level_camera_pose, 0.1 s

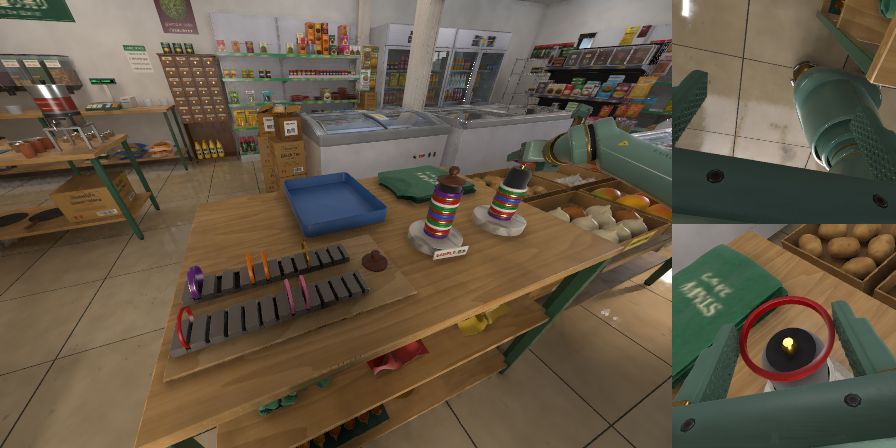R 542 200 631, 23 42 88, 97 -1 -25, 70. L -456 191 64, 0 100 -1, 94 0 34, 110. Base. Head -20 34. Camera 421, 0 56 83, 100 0 0
R635550408523542588597499475070 L386548266500600499594500534110 B500500500 E500500

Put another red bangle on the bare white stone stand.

R635555408523543587597499475061
